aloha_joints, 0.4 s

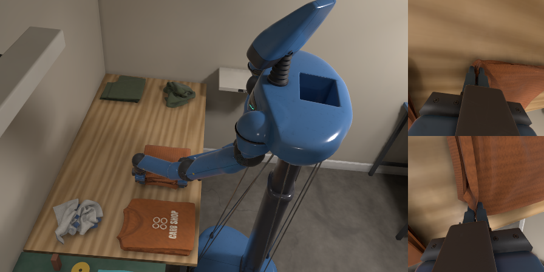R joints -34 -4 93 -14 -95 24, 364 -84 19, 6 -25 -97, 15 -95 25, 9. L joints -23 36 36 14 -64 27, 580 -51 20, 5 -26 -97, 15 -95 26, 10. Torso joints 776. Base. Camera 146 1136 1479, 8 -75 -66, -98 -19 10
[-0.405, 0.630, 0.625, 0.244, -1.119, 0.473, 0.10, -0.597, -0.067, 1.624, -0.239, -1.650, 0.426, 0.10, 0.776, 0.000, 0.000, 0.000]

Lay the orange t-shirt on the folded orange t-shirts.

[-0.410, 0.632, 0.615, 0.242, -1.113, 0.482, 0.06, -0.593, -0.070, 1.621, -0.243, -1.652, 0.422, 0.05, 0.775, 0.000, 0.000, 0.000]
